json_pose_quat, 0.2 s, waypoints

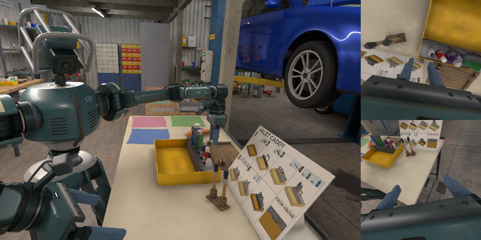R 611 -188 272, 14 81 -58, 99 -16 0, 110. L 506 403 218, 0 -1 -100, -75 66 0, 37. Base. Camera 937 -367 588, -59 74 -31, 77 64 4
{"right": {"position": [0.611, -0.188, 0.272], "rotation": [0.296, -0.677, -0.575, -0.352], "gripper": 0.110}, "left": {"position": [0.506, 0.403, 0.218], "rotation": [0.002, 0.413, -0.911, 0.003], "gripper": 0.037}, "base": [0.000, 0.000, 0.000]}

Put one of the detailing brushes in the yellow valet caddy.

{"right": {"position": [0.613, -0.188, 0.271], "rotation": [0.296, -0.677, -0.574, -0.352]}, "left": {"position": [0.551, 0.352, 0.210], "rotation": [0.003, 0.414, -0.910, 0.003]}}
